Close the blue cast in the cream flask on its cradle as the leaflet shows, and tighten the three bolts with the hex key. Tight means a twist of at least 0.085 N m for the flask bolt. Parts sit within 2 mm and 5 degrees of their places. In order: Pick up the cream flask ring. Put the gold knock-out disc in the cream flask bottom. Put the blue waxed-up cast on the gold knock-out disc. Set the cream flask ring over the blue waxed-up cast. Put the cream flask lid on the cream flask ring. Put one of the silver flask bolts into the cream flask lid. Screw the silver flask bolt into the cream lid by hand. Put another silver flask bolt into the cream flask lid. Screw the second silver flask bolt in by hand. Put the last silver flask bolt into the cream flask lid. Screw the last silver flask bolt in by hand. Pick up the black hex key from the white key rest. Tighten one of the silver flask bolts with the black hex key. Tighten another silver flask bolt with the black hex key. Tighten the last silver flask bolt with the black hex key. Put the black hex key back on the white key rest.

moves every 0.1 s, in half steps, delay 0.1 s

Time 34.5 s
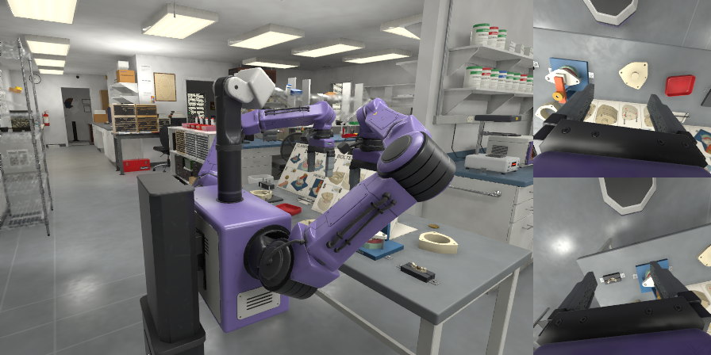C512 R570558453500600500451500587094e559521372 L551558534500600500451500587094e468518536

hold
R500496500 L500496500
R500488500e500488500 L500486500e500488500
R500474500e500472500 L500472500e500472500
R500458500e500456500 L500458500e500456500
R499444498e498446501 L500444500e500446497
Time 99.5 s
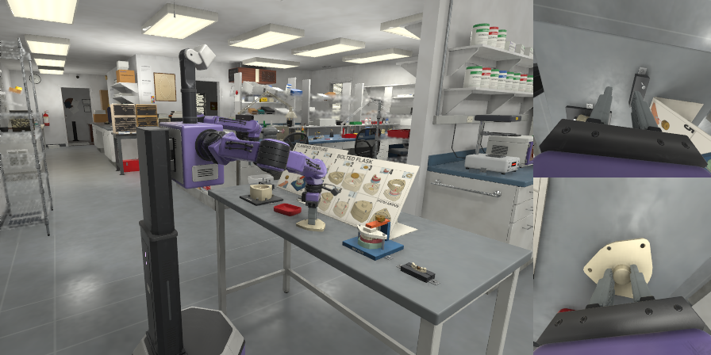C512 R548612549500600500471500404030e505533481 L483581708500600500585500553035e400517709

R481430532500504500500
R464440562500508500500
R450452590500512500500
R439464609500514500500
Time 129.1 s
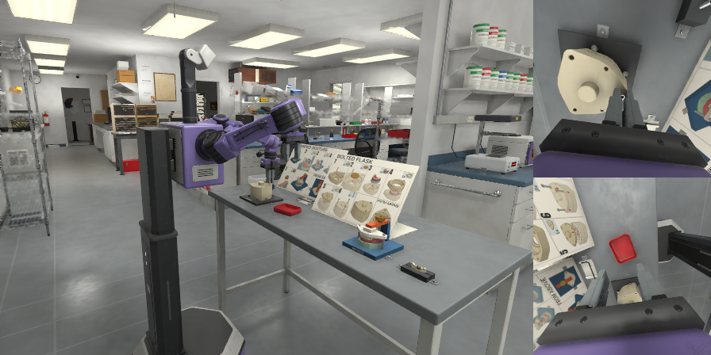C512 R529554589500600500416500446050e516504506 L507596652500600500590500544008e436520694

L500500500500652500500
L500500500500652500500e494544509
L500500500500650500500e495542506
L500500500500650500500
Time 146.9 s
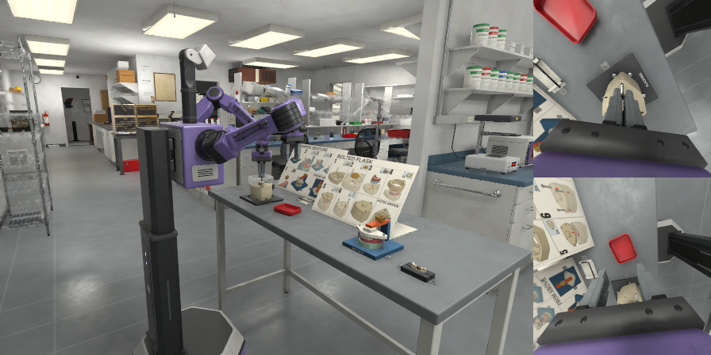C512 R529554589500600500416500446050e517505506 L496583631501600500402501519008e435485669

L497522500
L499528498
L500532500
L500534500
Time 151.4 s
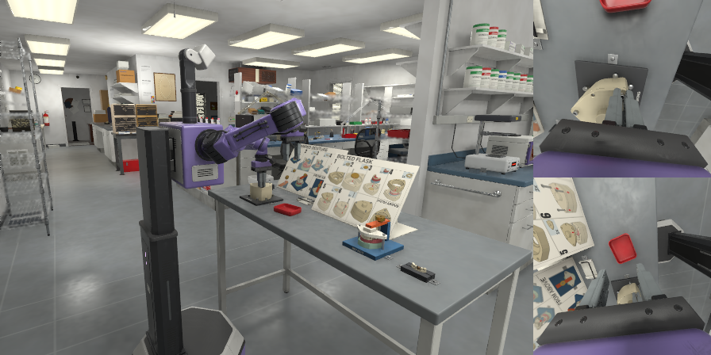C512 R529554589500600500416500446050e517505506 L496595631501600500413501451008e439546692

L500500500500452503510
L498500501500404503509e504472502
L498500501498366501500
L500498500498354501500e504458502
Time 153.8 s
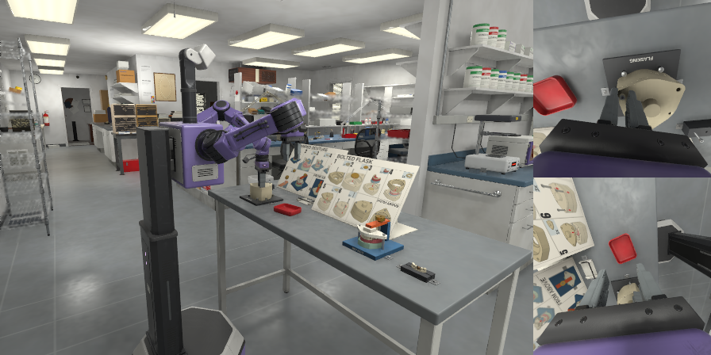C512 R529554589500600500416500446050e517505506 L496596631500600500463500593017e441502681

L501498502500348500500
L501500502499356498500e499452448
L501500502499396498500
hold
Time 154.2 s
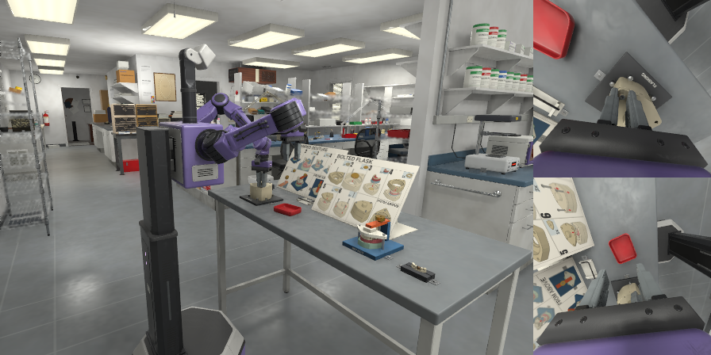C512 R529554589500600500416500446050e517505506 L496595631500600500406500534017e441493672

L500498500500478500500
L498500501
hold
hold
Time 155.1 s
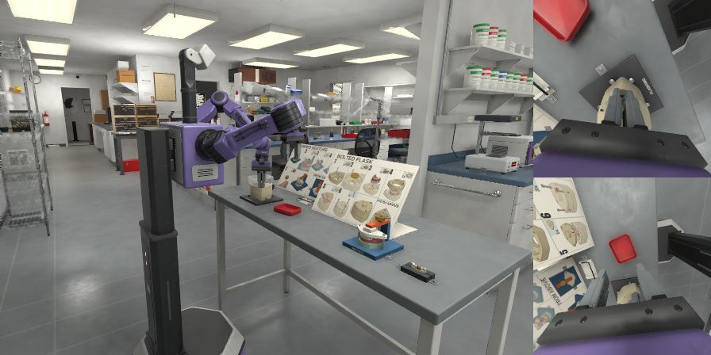C512 R529554589500600500416500446050e517505506 L496595631500600500402500518010e440490669

hold
hold
hold
L500500500500526500500
L500500500500572500500e500526533
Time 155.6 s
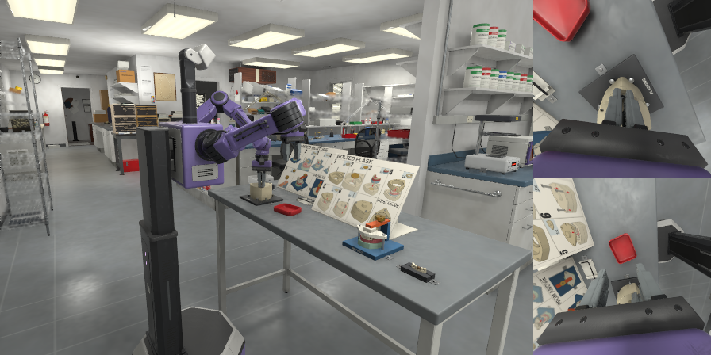C512 R529554589500600500416500446050e517505506 L496595631500600500402500519009e440490669

L500500500500614500500
L500500500500640500500e501554557
L500500500500648500500
L500500500500650500500e500560553
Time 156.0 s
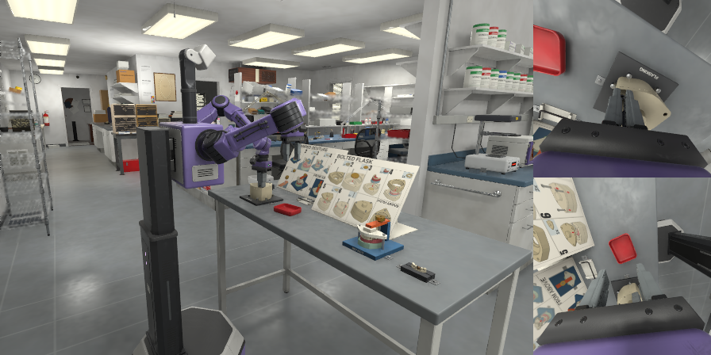C512 R529554589500600500416500446050e517505506 L496595631500600500431500572009e441495675

L500500500500650500500
L500500500498652501500e500560543
L498500501498652501500e499564541
L498500501500652500500
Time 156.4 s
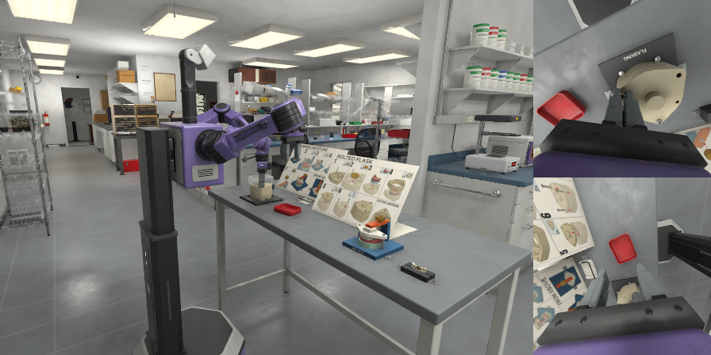C512 R529554589500600500416500446050e517505506 L496595631500600500509500600009e441505683

L498500501500650500500e497556530
L498500501500650500500
L498500501500652500500e497558525
L498500501500652500500
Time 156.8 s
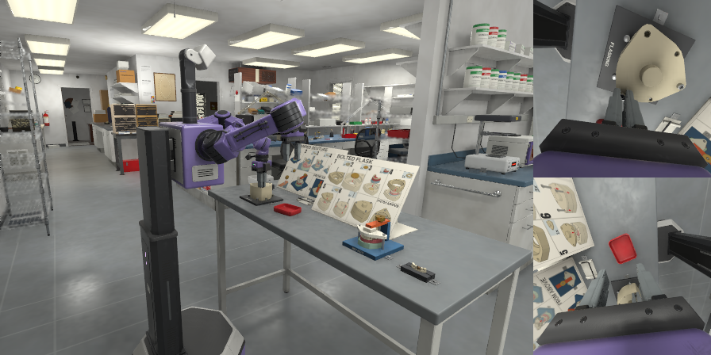C512 R529554589500600500416500446050e517505506 L496595630500600500581500558009e440514688

L498500501500652500500e499556516
L498500501500652500500
L501500502500650500500e498554511
L501500502500650500500
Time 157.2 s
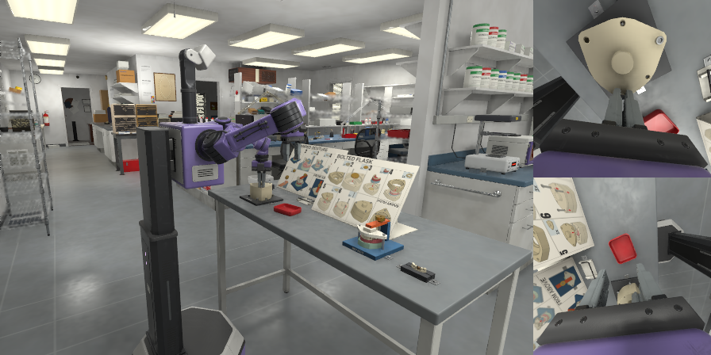C512 R529554589500600500416500446050e517505506 L496596631500600500597500476008e440523691

L500500500500652500500e496556511
L500500500500652500500
L500500500500652500500e495550506
L500500500500652500500e497548502
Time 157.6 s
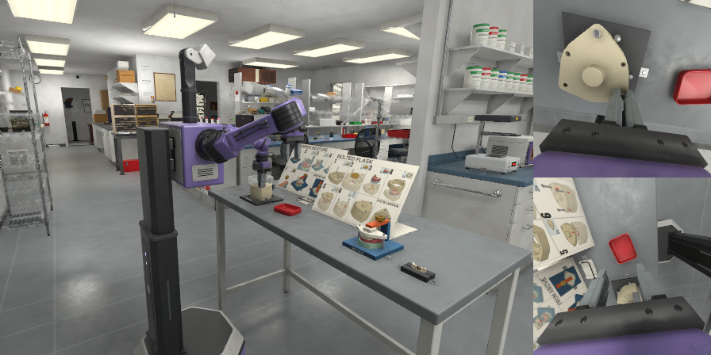C512 R529554589500600500416500446050e517504506 L496596631500600500545500411008e440531692

L500500500500652500500
L500500500500650500500e494550502
L500500500500650500500
L500500500498652501500e495554496
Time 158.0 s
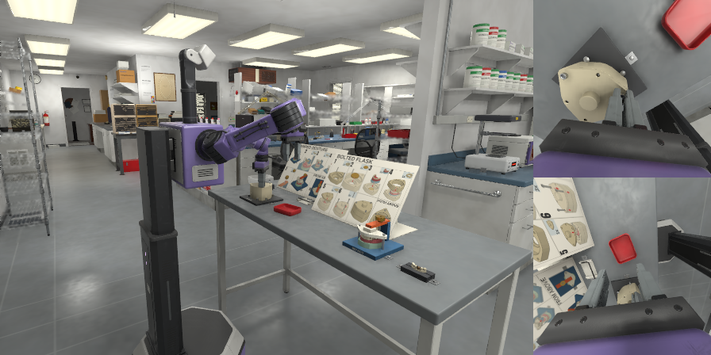C512 R529554589500600500416500446050e517505506 L496596631500600501462501407008e439539693

L500500500498626501500
L500500500498580501500
L500500500499538498500
hold
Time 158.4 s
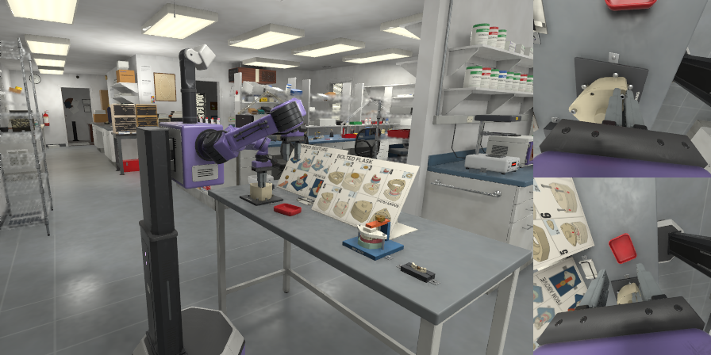C512 R529554589500600500416500446050e517505506 L496596631500600500414500449008e439546692

hold
L500500500500500500500
L499500498500492500508
L499500498500452500500e503486500
L499500498500406500500
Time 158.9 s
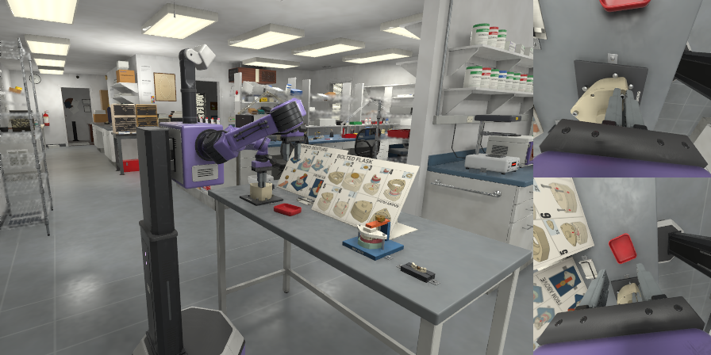C512 R529554589500600500416500446050e517505506 L496596631500600500413500451016e439546692

L498500501500370500500e502458506
L500498503500354500500e504458502
L500500500500350500500
L500500500500348500500e504456499
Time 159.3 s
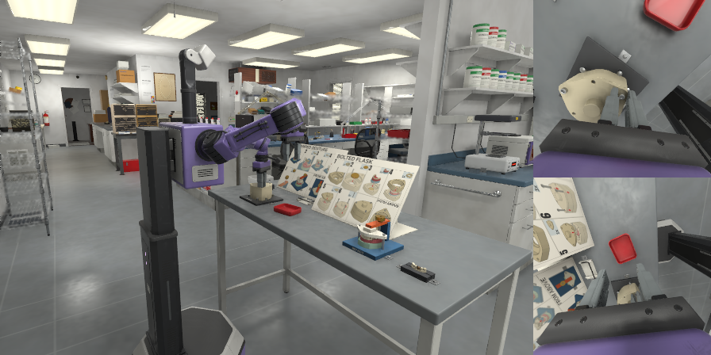C512 R529554589500600500416500446050e517505506 L496596631500600500457500410016e439541693

L500500500500348500500
L500500500500348500500e502450499
L500498500500350500500e504448495
L500498500500350500500e502450493
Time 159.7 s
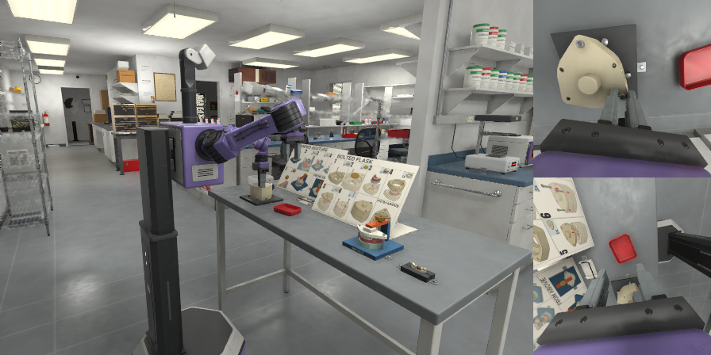C512 R529554589500600500416500446050e517505506 L496596631500600500540500408016e440533693

L500498500500348500500e501452494
L500500500500348500500
L500500500500348500500e503450488
L500500500500348500500
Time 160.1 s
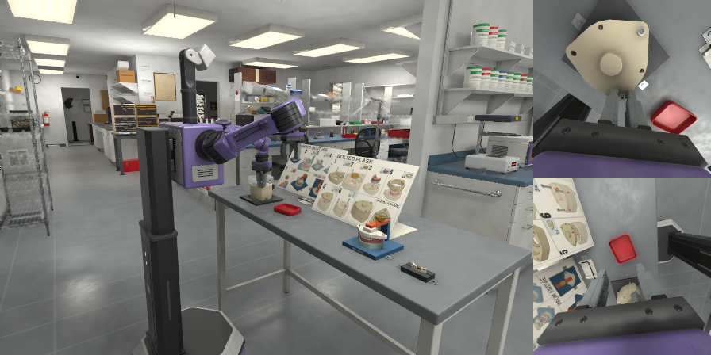C512 R529554589500600500416500446050e517505506 L496596631500600500596500470016e440525691

L498498501500348500500e501450484
L498498501500348500500
L500498500500350500500e501448479
L500498500500350500500
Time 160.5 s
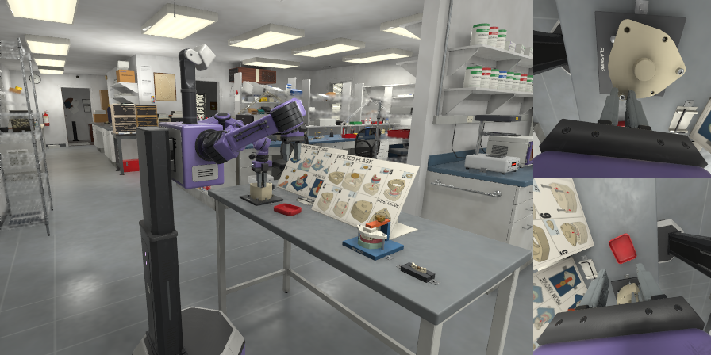C512 R529554589500600500416500446050e517505506 L496596631500600500585500553016e440516689

L500500500500348500500e501448474
L500500500500348500500
L500500500500348500500e500448467
L500500500500348500500
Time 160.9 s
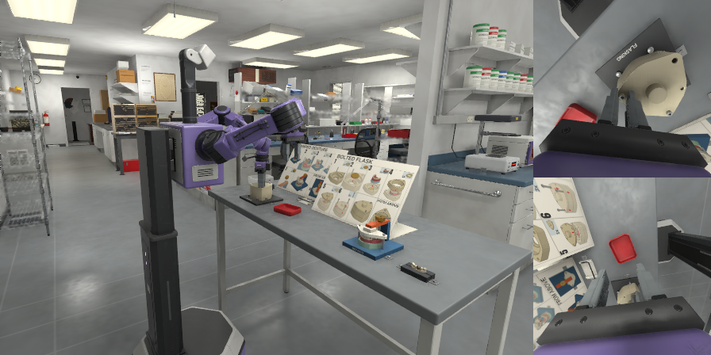C512 R529554589500600500416500446050e517505506 L496596631500600500515500599016e441507684

L500500500500348500500e499446458
L500498500500348500500
L498498501500350500500e497446450
L501498502500356500500
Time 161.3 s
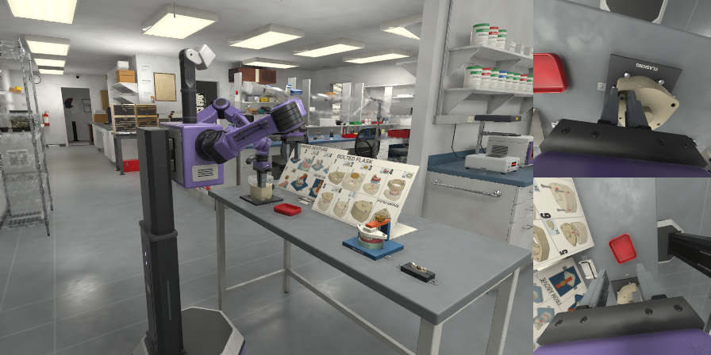C512 R529554589500600500416500446050e517505506 L496596631500600500435500576016e441498677

L501500502500396500500
Le499482478
hold
L498500501
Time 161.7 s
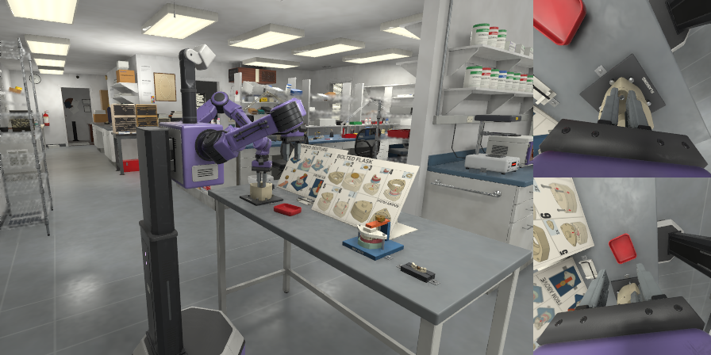C512 R529554589500600500416500446050e517505506 L496596631499600500402499521016e441491670

hold
L498500501502500499500
hold
L500500500
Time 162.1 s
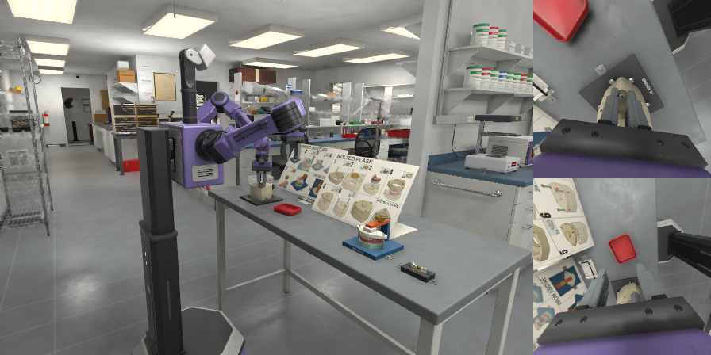C512 R529554589500600500416500446050e517505506 L496596631500600500402500519016e440491670

L500500500500500500500
L500500500500500500496
hold
L500500500500500500497
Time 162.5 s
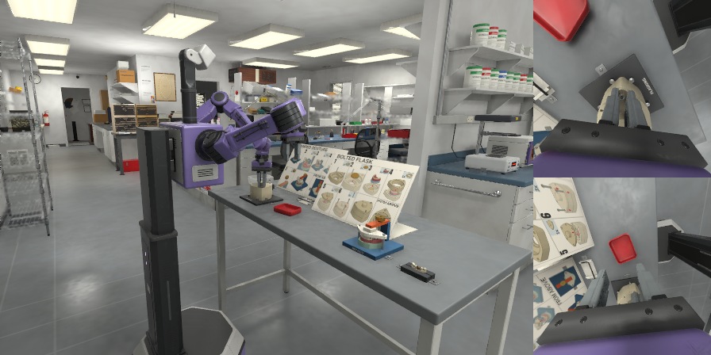C512 R529554589500600500416500446050e517505506 L496596631500600500402500519012e440491669

hold
L499498498500500500497
hold
L499500498500526500500
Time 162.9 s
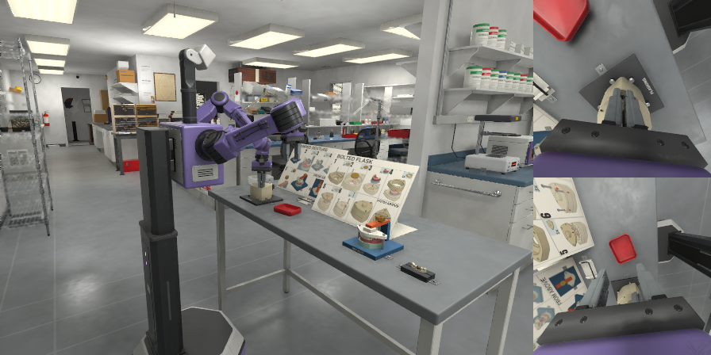C512 R529554589500600500416500446050e517505506 L496596631500600501402500519009e440491669

L499500498500572500500e499526536
L499500498498614501500
L500500500498638501500e500556560
L500500500498648501500
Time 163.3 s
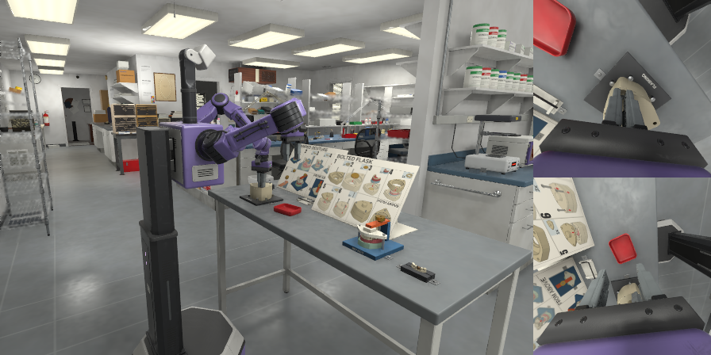C512 R529554589500600500416500446050e517505506 L496596631500600501412500548009e441494673

L500500500500650500500e500560553
L500500500500650500500
L500500500500650500500e498560544
L500500500500652500500
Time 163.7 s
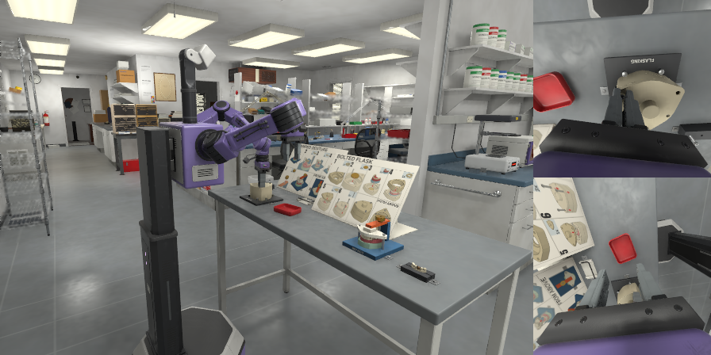C512 R529554589500600500416500446050e517505506 L496596631500600501477499597009e441503682

L500500500500652500500e497560535
L501500502500652500500
L500500503498652501500e496558528
L500500503498650501500e499556521
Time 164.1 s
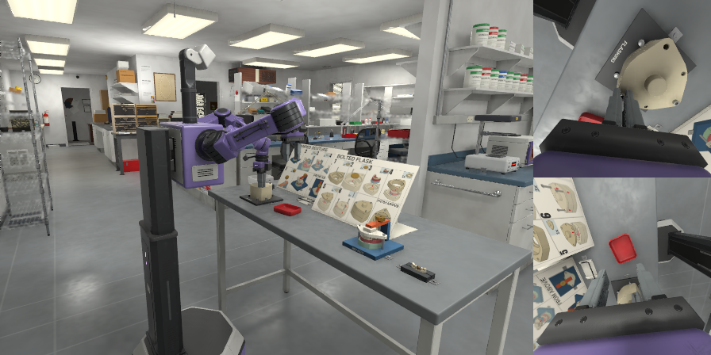C512 R529554589500600500416500446050e517505506 L496596630500600500559500581009e441512687

L500500503500650500500e497556520
L498500501500650500500
L498500501500652500500e496554515
L498500501500652500500
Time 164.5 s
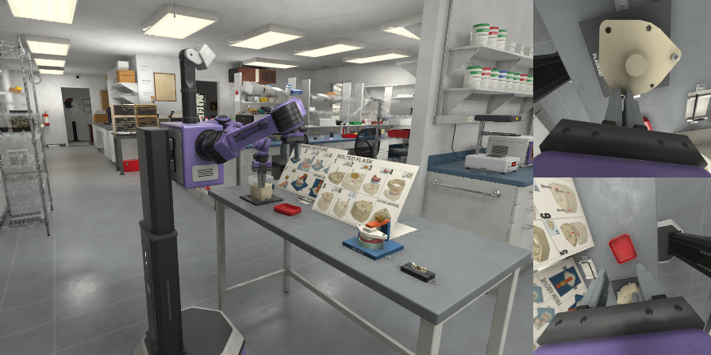C512 R529554589500600500416500446050e517505506 L496596631500600500600500509009e440521691

L498500501500652500500e497552510
L500500500500652500500
L500500500500652500500e498552507
L500500500500652500500
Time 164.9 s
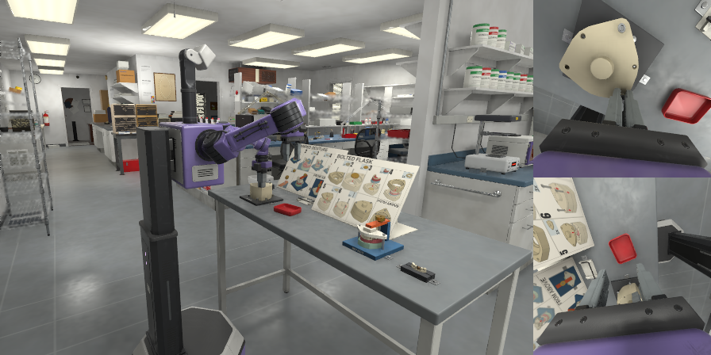C512 R529554589500600500416500446050e517505506 L496596631500600500571500430008e440530692

L500500500499652498500e494556505
L500500500499652498500
L500500500500650500500e496554498
L500500500500650500500
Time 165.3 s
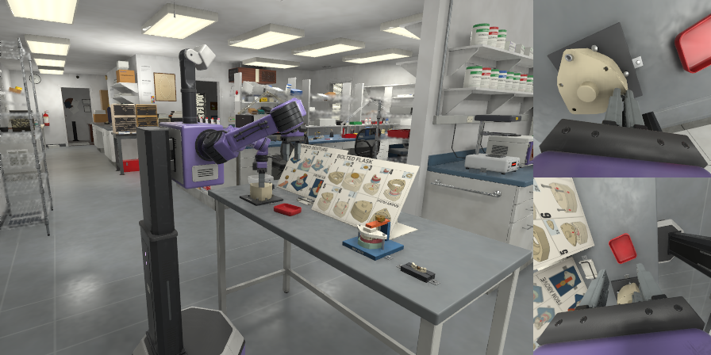C512 R529554589500600500416500446050e517505506 L496596631500600500493500400008e439538693

L500500500500652500500e496550495
L500500500500626500500
L500500500500580500500
hold
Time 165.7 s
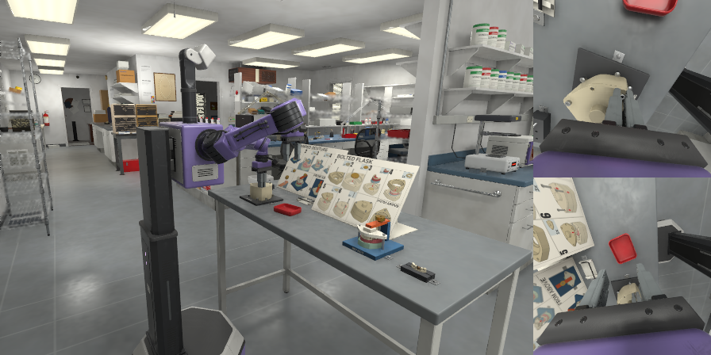C512 R529554589500600500416500446050e517505506 L496596631500600500422500438008e439545692

hold
hold
hold
L500500500500454500508e500488503
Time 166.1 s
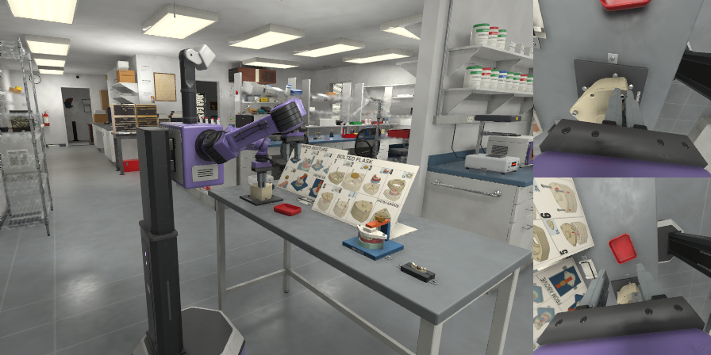C512 R529554589500600500416500446050e517505506 L496596631500600501413500451008e439547692

L500500500500406500500
L500500500500368500500e500460507
L500500500500354500500
L500498500500350500500e502456503
